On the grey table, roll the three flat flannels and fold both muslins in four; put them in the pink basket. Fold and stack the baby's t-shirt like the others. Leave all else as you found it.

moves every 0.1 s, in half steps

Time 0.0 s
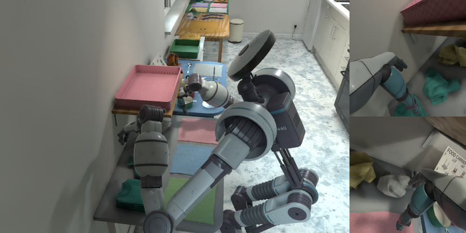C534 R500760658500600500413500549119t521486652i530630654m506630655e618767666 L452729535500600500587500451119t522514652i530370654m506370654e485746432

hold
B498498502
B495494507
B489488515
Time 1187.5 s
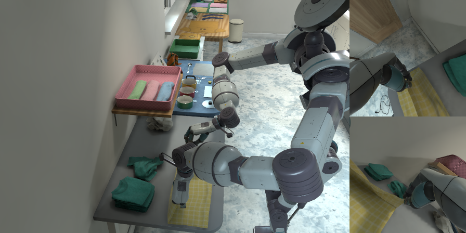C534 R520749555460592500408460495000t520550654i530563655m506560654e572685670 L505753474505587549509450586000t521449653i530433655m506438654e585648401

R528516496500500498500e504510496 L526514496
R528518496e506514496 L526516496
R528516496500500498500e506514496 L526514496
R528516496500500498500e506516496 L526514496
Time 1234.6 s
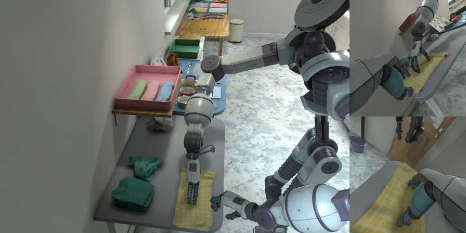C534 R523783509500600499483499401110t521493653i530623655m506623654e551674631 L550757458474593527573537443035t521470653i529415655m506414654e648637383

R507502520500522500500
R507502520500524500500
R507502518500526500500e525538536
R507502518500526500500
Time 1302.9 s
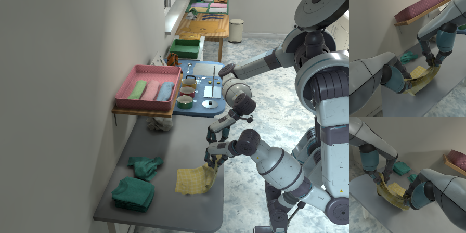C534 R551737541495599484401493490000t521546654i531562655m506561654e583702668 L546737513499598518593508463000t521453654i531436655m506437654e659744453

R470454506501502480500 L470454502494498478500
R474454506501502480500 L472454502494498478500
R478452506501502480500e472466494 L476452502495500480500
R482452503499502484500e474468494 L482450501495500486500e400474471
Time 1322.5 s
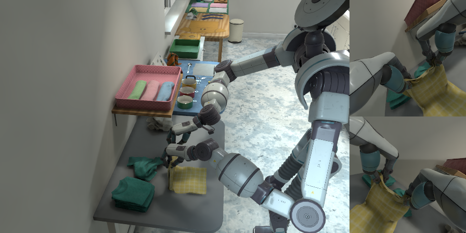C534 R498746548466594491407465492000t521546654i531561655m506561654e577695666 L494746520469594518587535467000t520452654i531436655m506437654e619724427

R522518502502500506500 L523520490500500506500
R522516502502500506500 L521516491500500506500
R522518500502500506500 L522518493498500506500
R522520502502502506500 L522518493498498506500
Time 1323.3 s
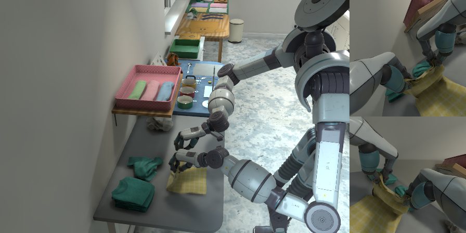C534 R507752547460591492409459492000t521546654i531561655m506561654e582702666 L503752519463591519585541468000t520452654i531436655m506437654e632728427

R522518502502502506500e512512501 L522518493498500506500
R522518502500502506500e512514501 L522520493498500506500
R522520500502500506500 L521520491500500506500
R522520500502500506500 L521522491
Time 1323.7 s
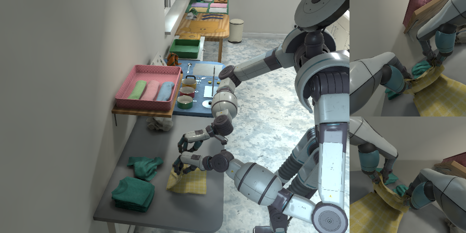C534 R512756546456590492411456492000t521546654i531561655m506561654e584705666 L507756518460589520584545468000t520452654i531436655m506437654e640729427

R520518501502502506500 L520520493498500506500
R520522503502502506500 L520522493498498506500
R520522503502502506500 L522522493498498506500
R520520503502502506500 L520522493498500506500
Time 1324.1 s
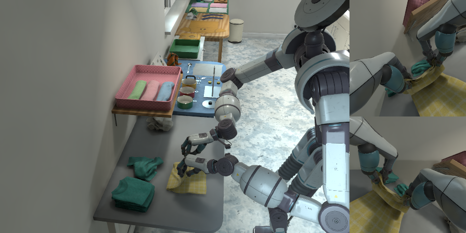C534 R515759546453588493412452493000t521546654i531561655m506561654e587708665 L511759517456588519582548469000t520452654i531436655m506437654e647731429

R520520503502502506500 L520522493498500506500
R520522503504500506500e510510497 L520524493
R520522503502500506500e508508497 L522522493498500504500
R520520503502502506500 L520520493498500506500
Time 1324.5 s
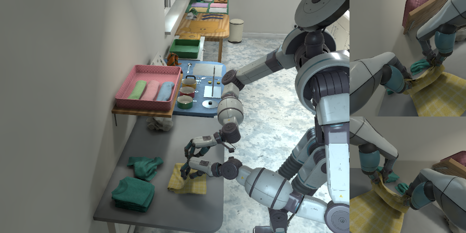C534 R519763545449586494414449493000t521546654i531561655m506561654e589711664 L515763517453586520581550469000t520452654i531436655m506437654e654732431

R520522503502502504500 L522524493498498506500
R520520501502502506500 L520522493498498506500
R520522503502500506500 L520524493498500506500
R520526503502500506500 L520526493500502506500
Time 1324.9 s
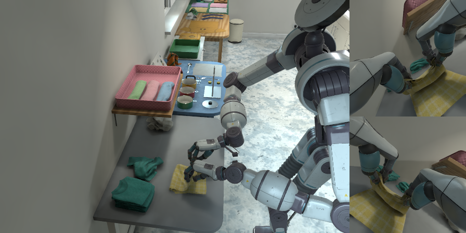C534 R523766545447584495416446493000t521546654i531561655m506561654e591715663 L519767516450584520579554470000t520452654i531436655m506437654e662734435

R518526503502500506500 L520528493500500506500
R518526503 L518526493500500506500
R518526505500500506500e512510497 L518526493
R516526503 L518526493500500504500
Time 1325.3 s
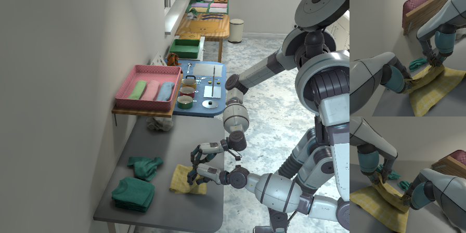C534 R527771544444582494418443493000t521546654i531561655m506561654e594717662 L522771516447583521577556471000t520452654i531436655m506437654e668734438

R512518503 L512518495
R504508506502502502500 L506510496
L500502496498502502500
hold
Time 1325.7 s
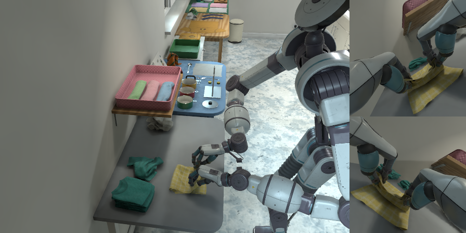C534 R528773544443582495418443493000t521546654i531561655m506561654e595719662 L523773516447582521577557471000t520452654i531436655m506437654e671735439

hold
R504506504 L506506496
R510512503 L512512495
R512514503 L516516495
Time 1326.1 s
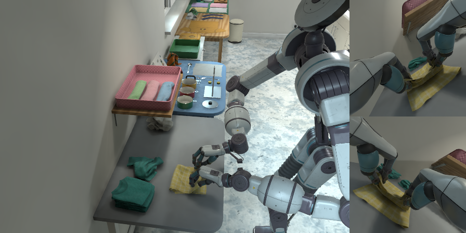C534 R529774544443582495418443493000t521546654i531561655m506561654e596719662 L524774516447582521577557471000t520452654i531436655m506437654e672735439

R512514503 L516514495
R512514503 L516514495
R514516503 L516516495
R510514503502500498500 L514514495498500498500
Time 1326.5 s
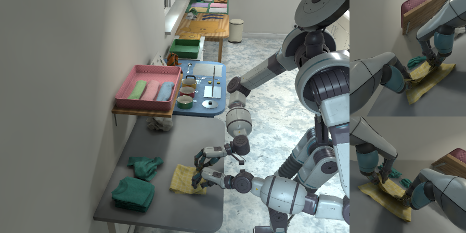C534 R531776544443582495418443493000t521546654i531561655m506561654e598721661 L527777515446582521577557471000t520452654i531436655m506437654e675734441

R508514503 L512514493498500496500
R506512504502500496500e498498502 L512512493498500496500
R508512503502500496500e498498502 L512514493498500496500
R508510505502500496500e498498502 L512512495496500496500
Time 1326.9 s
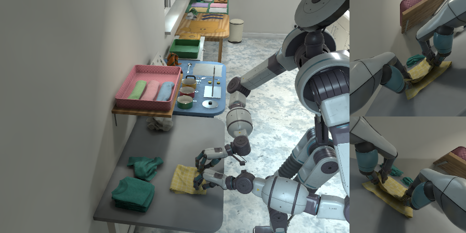C534 R533778543445584495417445492000t521546654i531561655m506561654e598721661 L529778515449583520578555471000t520452654i531436655m506437654e677734440

R508512505502502496500 L512514495496500494500
R504510506502502496500
L504504494
R500502506
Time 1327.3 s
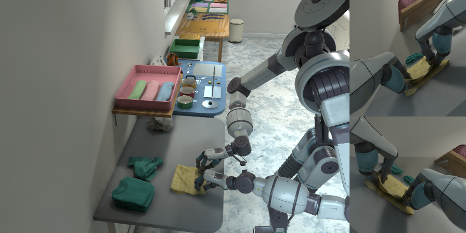C534 R534780543447585495415447493000t521546654i531561655m506561654e598721661 L531780515451585519580553471000t520452654i531436655m506437654e677733440

hold
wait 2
R500500506502500496500t504536485i498479490 L502500496496502496500t505467486i498524489m501509495
R502498506503500490500t503528490i498485494m501495497 L502498496495502490500t504475491i498517493m501506497
R502498504503500486500t502512496i499499498m500503499 L504496496493502486500t502491497i499503498m500498499
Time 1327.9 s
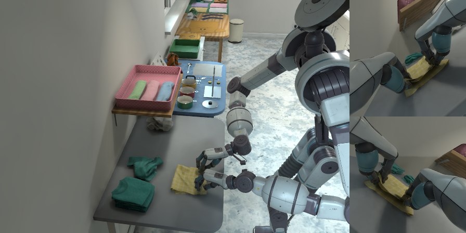C534 R534779543450586495414450492000t521546654i530562655m506561654e597721661 L531779515453586518581550469000t520452653i530435656m506437654e675732437

R504498504503500484500t501505499i500502500m500504501 L506498496493500484500t501498500i500499499m500497500
R504498502503500484500t501501499i500506499m500507501 L506498498493500486500t501503500i500495499m500494500
R506496500503500486500t501502499i500503499m500504501 L508498499495500486500t501501500i500499498m500497500
R510498497501498488500t501498499i500506499m500505500e488490499 L510498501495504488500t500504500i500496499m500496501
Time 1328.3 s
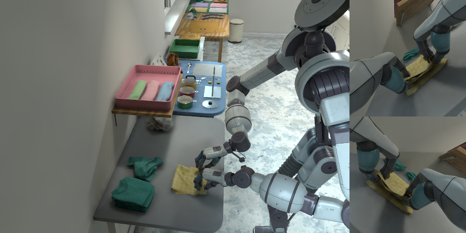C534 R536779543460591496409460492000t521548653i530568654m506568655e596720661 L532779514462591515585541468001t521453653i530431654m506431654e670730433

R510496495501496490500t500498500i500503500m500501500 L512498503495506490500t500502500i500498500m500499500
R510496493501496492500t500495500i500504500m500504499 L512496503497506492500t500505500i500496501m500496500
R512496493502496494500i500501501m500502500 L512496501498504494500t500502500i500499501m500498500
R516494495t500494500i500504500m500505500 L514494501t500504500i500496500m500495500
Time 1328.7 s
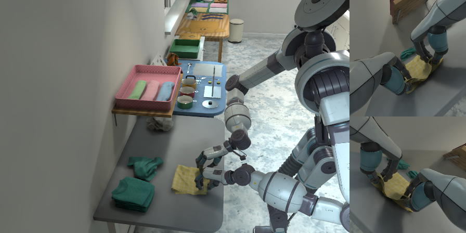C534 R538779542465594496407465489008t522544653i530573654m506572654e594718662 L535779514468594513586535464009t521457653i530427655m506427654e666727428

R518492497500498498500t500492500i500507500m500507500 L518492501500502498500t500506500i500494500m500493500
R518486497t500490500i500510500m500510500 L518486499t500509500i500490500m500491500
R514480497t500489500i500511500m500511500 L516480499t500511500i500489500m500490500
R508486499t500489500i500510500m500511500 Lt500511500i500489500m500489500
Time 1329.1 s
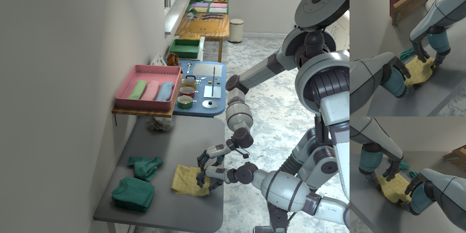C534 R541776542466594496407466488029t521533653i530583654m506583654e595718662 L539776514468594514586534463028t521466653i530417655m506418654e668725426

Ri500507500 Lt500508500
Lt500505500i500496500
L500498500
R500498500t500501500i500499500m500499500 L500496498t500499500i500501500m500502500
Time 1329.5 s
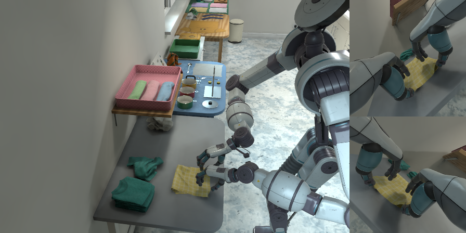C534 R542775542466594496407466488043t521526653i530590655m506590654e595718662 L539775514469594514586534463043t521474653i530410655m506410654e669725426

R498486502500502496500e490492501 L496486496498498496500m500502500
R496476504501502492500e486486503 L490476497497498492500
R492470507501502490500e484482503 L484470495495498490500i500501500
R491474509501502490500t500501500i500499500m500499500e486484505 L482474495495498490500t500498500i500502500m500502500
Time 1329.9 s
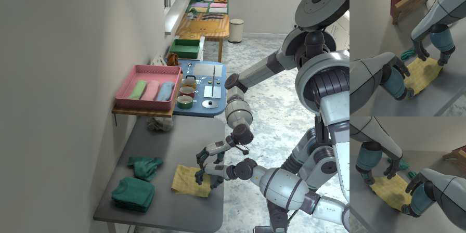C534 R541771543470595497405470489041t521527653i530589654m506589654e593716663 L538771513472595512588530464040t521472653i530411655m506412654e664724423

R485476509501502490500e484484505 L478476498497498492500t500497500i500502500m500501500
R476478508501502492500t501510499i500493499m500497500e482484503 L474478500497498492500t501491498i500506499m500503499
R470480508499504492500t500502500i500498500m500498500e482482501 L468480500497498492500t500499500i500501500m500501500
R468484508499502492500t500506499i500496499m500497499 L464484500497498492500
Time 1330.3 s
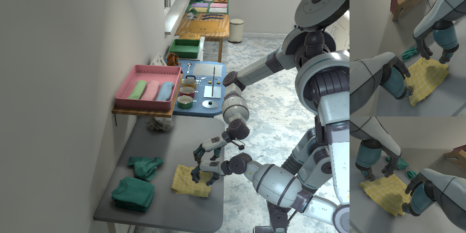C534 R538767544476597498403476491032t522533653i530584654m506586654e590713664 L533767513478597509590524464031t522467652i530416654m506414654e655724422

R464484508501502492500t499497501i500502501m500500501 L464484500497498492500
R466486508501502492500m500501501 L466484500497498492500
R466484508499502492500 L466484500497498492500t500501500
R467482510499502492500e482478503 L466484500495498492500
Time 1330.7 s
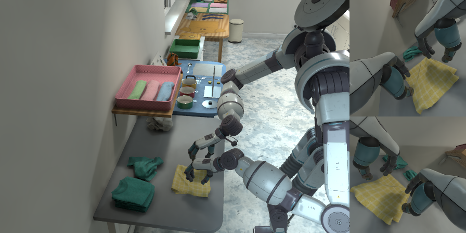C534 R531764546481598498402481492035t521531653i530586655m506586655e587710664 L526764513483598507592519465035t521470653i530414655m506414654e644725423

R467484510501502492500e480476501 L464484502495498492500
R468486508501502492500e482480499 L466486502498498494500
R480490503 L478492500
R492496501
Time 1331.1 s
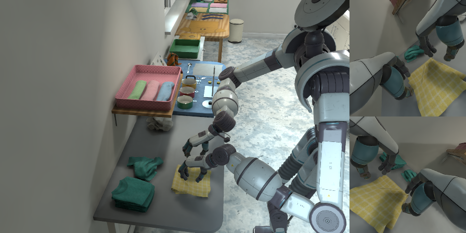C534 R525761548486599499401486493035t521530653i530586655m506587655e583706664 L519762513487599505593514466036t521470653i530414655m506414654e636726424

L502498500
L502498500500500500500
hold
L498500500
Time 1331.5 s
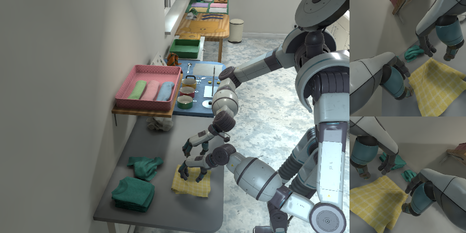C534 R525761548486599499401486493035t521530653i530586655m506587655e583706664 L520761513487599505593514466036t521470653i530414655m506414654e636726424

R492502501500500498500t500497500i500502500m500502500 L492502503500500498500t500503500i500496500m500496500
R478506502498500494500t500494500i500506500m500505500 L478506506500500494500t500507500i500493500m500493500
R468510502495498492500t500493500i500507500m500506500 L466510508501502490500
R462512503495498490500 L463512509501502490500
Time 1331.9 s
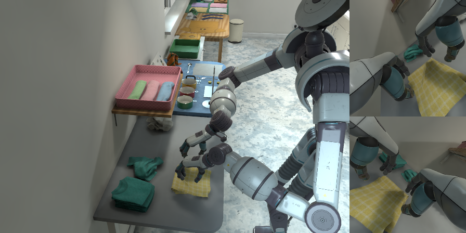C534 R522762548489599498401489493046t521525653i530592655m506591655e583705664 L516762514491599505593511466047t521476653i530408655m506408654e631726426

R462512503497498490500e486486499 L463512509501502490500
R464510502497498490500e484484497 L464510508499502490500
R464510502495498490500 L463508509501502490500
R464510502495498490500 L464510508501502490500
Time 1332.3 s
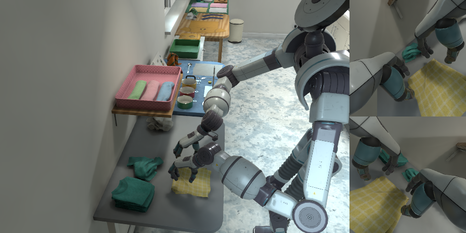C534 R514765548497600496400496491050t521523653i530594655m506593655e580703663 L509765516498600505593504464049t521477653i530407655m506407654e621727429

R464510502495498490500 L464512508501502490500
R464510500495498490500 L463510509499500490500
R466512500497498490500 L464510506499500490500
R468514502497498492500e487490491 L468514508501502490500
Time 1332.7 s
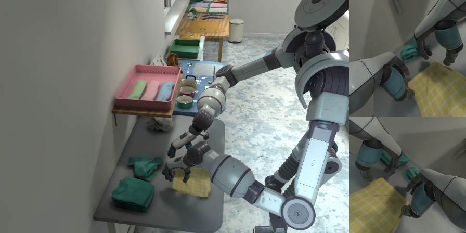C534 R507767548504600494401504490050t521523653i530594655m506593655e578701661 L502767518506600505593497464049t521477653i530407655m506407654e612728434

R476518502498500494500e492494495 L476518506501502492500
R484522503498500496500 L484520503
R494526500 L494526500
R498528500 L498528500
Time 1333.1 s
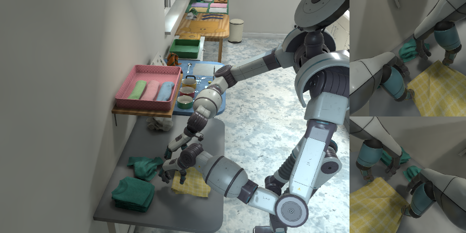C534 R504772549508599492401507489050t521523653i530594655m506593655e577701660 L498771518509599506593493463049t521477653i530407655m506407654e609728437

R500528498 L500530500
R500530500 L500530500
R498522502 L500524500
R500512500
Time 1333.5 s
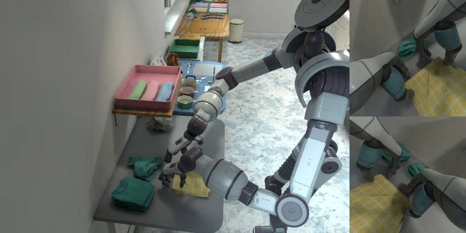C534 R504777548508599492401507489050t521523653i530594655m506593655e578704659 L498777518509599506593493463049t521477653i530407655m506407654e610730438

R500504500
hold
hold
hold
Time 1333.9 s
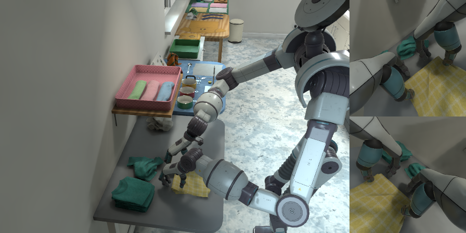C534 R504778548507599492401506489050t521523653i530594655m506593655e578704658 L498777518509599506593494463049t521477653i530407655m506407654e610730438

R500508500 L500510500
R500518500 L500520500
R500524500e502504496 L500524500
R500520500t500502500i500497500m500498500 L498520498t500498500i500502500m500502500
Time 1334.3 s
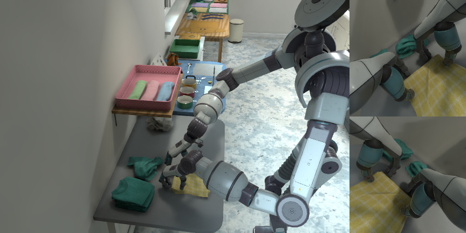C534 R504781548507599492401507489050t521523653i530593655m506593655e579705658 L498781518509599506593494463049t521477653i530407655m506407654e611730438

R496510500 L496512500t500496500m500501500
R498506500t500504500m500498500 L496506502t501491499i500505499m500502500
R494500500i500498499 L496502502500500498500t500498500i500503500m500502501
R492500501500500498500t501508499i500494499m500497499 L496502502t500496499i500504499m500501500
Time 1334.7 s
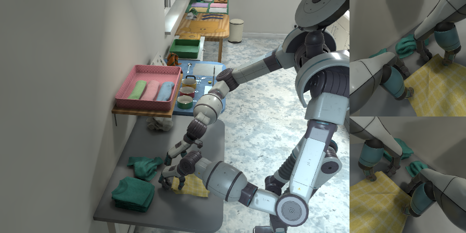C534 R503782548507599492401507489042t521527653i530589654m506590655e579705657 L497781519509599506593493463039t522471653i530412654m506411654e610731439

R492500499t501517496i500488497m500494498 L494504502t501487497i500509498m500504499
R492500499500500498500t501519495i500488497m500493498 L494504502498500498500t501483497i500511498m500505499
R494500498t502522494i500486497m500491498 L494502502t502479494i500513497m500507498
Rt502518494i500488497m500492498 L496500502500500498500t502480493i500514496m500509498
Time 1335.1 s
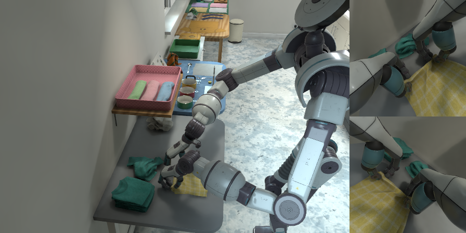C534 R501782548509599492401508489006t523551648i530573651m506581652e578705656 L496782519510599505592492463009t523451648i530425651m506417652e609731440

Rt501510498i500492499m500494499 Lt501488497i500509498m500507499
Rt500500501i500498500m500497500 Lt499500501i500503500m500503500
R498500500t499495503i500500501m500499501 Lt499505503i500500501m500500502
R498500500500500498500t499493503m500499501 Lt499506503i500500501
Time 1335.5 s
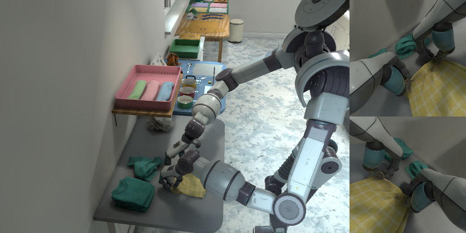C534 R501782548509599492401508489004t523550649i530572652m506577652e578705656 L496782519511599505592492463005t523450649i530427652m506422653e608731440

Rt499493503i500502501m500500501 Lt499507503i500498502
R500500500t499494502i500502501m500500501 Lt499506502
Rt499495502i500502502 Li500499501
Rt499496501i500502501m500500501 Lt499503501i500499500m500500501
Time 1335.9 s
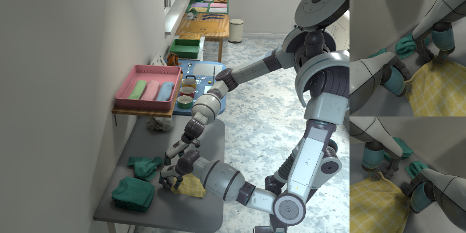C534 R501782548509599492401509489013t522543652i530575654m506577654e577705656 L496782519511599505592492463013t522457652i530425654m506422653e608731440

R502500500 Lt500503501
Lt500503501i500498501
hold
Rt500499501i500500501
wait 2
R500502500t501505499i500496499m500497500 L502502500t500494499i500505499m500502500
